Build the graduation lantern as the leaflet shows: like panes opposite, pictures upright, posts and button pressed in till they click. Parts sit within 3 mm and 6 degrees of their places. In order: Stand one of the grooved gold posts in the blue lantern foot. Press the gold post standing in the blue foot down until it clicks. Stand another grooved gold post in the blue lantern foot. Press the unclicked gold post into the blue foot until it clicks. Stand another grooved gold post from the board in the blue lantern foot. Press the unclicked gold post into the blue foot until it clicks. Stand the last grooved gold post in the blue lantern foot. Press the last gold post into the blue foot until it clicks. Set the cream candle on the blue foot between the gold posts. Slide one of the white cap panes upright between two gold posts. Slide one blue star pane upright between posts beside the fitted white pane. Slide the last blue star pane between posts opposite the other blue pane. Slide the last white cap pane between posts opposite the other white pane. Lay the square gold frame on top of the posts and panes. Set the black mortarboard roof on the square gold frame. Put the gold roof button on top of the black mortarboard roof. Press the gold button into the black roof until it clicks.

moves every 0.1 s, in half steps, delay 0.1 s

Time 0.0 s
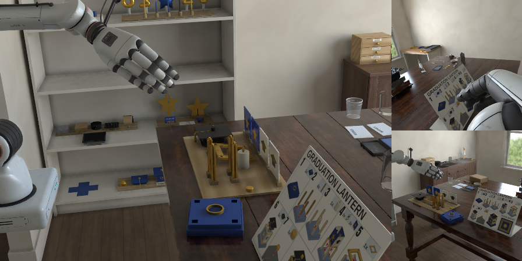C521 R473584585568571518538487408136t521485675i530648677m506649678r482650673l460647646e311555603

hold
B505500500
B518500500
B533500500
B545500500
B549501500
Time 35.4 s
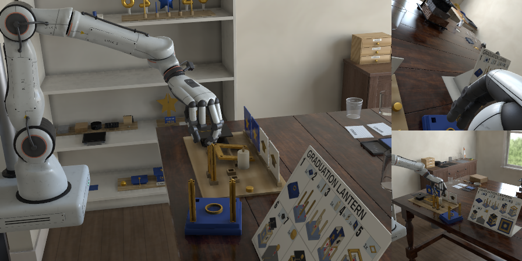C521 R500639609503598482577486438034t521539677i534594678m509594678r486557594l470555585e377549609

R515504596487496528500
R513506587485498530500
R509510578489498524500
R505518567492498519500
R503522539
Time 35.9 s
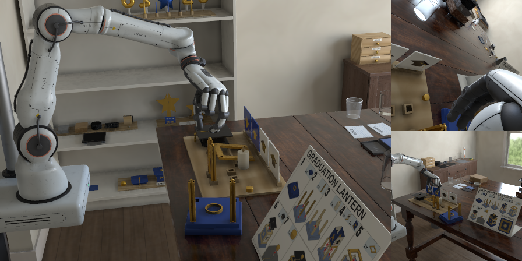C521 R503640633482594470581497441034t521539677i534594678m509594678r486557594l470555584e398555622

R501524514500498503500
R497516500
R497504497
hold
hold
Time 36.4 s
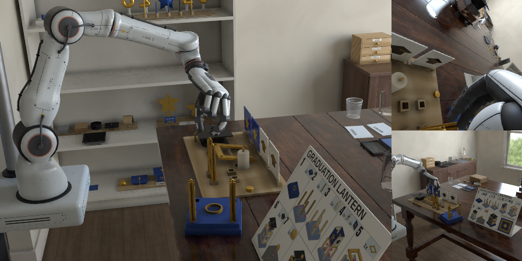C521 R503645637480593469581498442034t521539677i534594678m509594678r486557594l470555584e400556624

hold
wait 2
R497500497
hold
R499498496
hold
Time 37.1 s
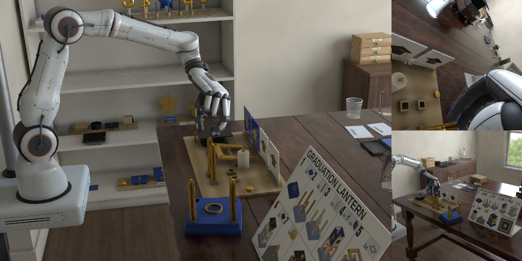C521 R503645636480593469581498442034t521539677i534594678m509594678r486557594l470555584e400556623

hold
R497510500
R497526500
R497540497
R497546497t500503500i500497500m500497500
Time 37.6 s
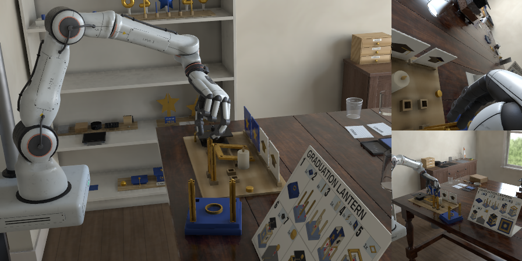C521 R503650636480593469581498442034t521539677i534594678m509594678r486557594l470555584e401556624

R497542497t500504499i500498499m500498499
R497530500t500502500i500498500m500498500
R499514498t500504499i500498500m500498499
Rt501508498i499496499m500496498r500500496l500501497
Rt500501500i500499500m500499500r499500500l501500500
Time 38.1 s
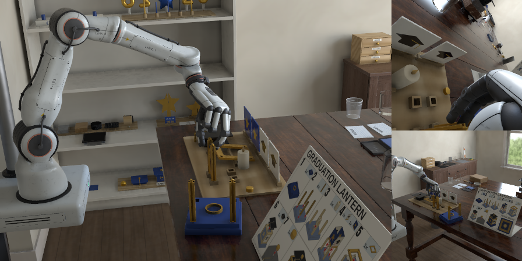C521 R503657636479593469581498442024t522545676i534590678m509590677r486557593l470556584e403557625

Rt500503500i500499500m500498500r500500498l500500498
Rt499499502i500498501m500498502r500500502l500499502
Rt500502501i500496501m500496501l500500501
Rt500503500i500496500m500496500r500500502
Rt500505500i500494500m500494500
Rt500505500i500494500m500495500
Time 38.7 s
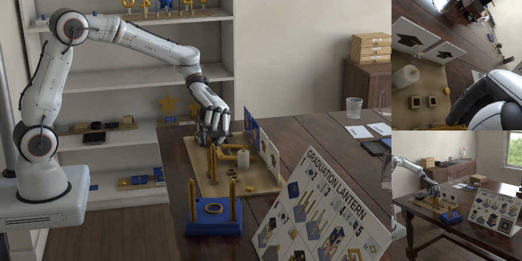C521 R503657636480593469581498442017t522548677i534586678m509585678r486557593l470555584e403557625

Ri500495500m500495500
Rt500502499i500498499m500498499
Rt501508497i499497498m500497498r500500497l500500498
Rt501514495i499495498m499495497r500500496l501501496
R497496500t501515495i499494498m499494497r500500496
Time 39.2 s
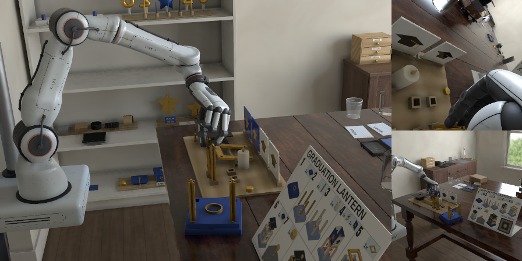C521 R503657636480593469581498442011t522550676i534582678m509582678r486557592l470556583e403557625

R497486500i499493498m499493497r500500496l501501496
R499474498m500493497r500500496l501501497
R497468497r500500496l501501497
R497470497r500501496l500501497
R499482498
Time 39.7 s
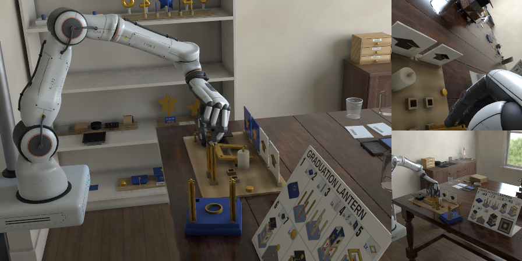C521 R503652637480593469581498442009t522552676i534582678m509582678r486557586l470557578e401556624

R499492498r499501496l500501497
hold
Rr499501497l500501497
R499496498
R497486497r500502498l500501498
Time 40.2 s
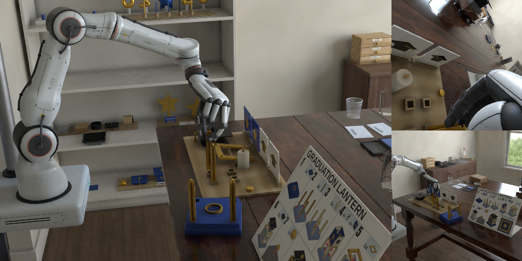C521 R503650637480593469581498442009t522552676i534582678m509582678r486558581l469559573e401556624

R497472497502500496500
R495452494507500487500
R494438489511500478500
R495432484513502472500
R497434480515502470500
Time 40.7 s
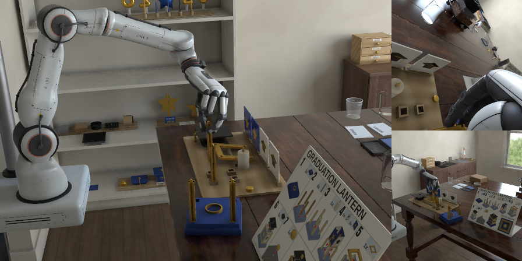C521 R503640636491596474581492441009t522552676i534582678m509582678r486560580l469560572e390552618

R501434463513502472500
R506436444508506475500
R513464420502510483500
R519498408496512488500
R520528407492512491500
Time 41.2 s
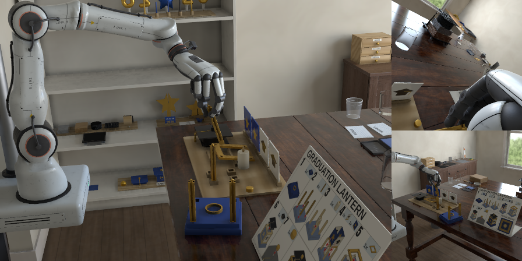C521 R506626621511598482574479436009t522552676i534582678m509582678r486560580l469560572e378550610

R521542411489514493500
R520548422481516502500
R520546432475516510500
R518544439472516513500
R517542445473516514500
